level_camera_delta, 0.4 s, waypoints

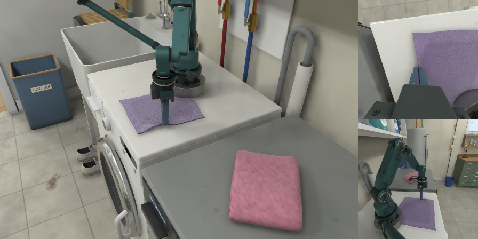R -48 571 785, -2 100 5, -26 -5 96, 2. Camera 595, 0 59 81, 100 0 0

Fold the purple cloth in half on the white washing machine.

R516499414495485498498
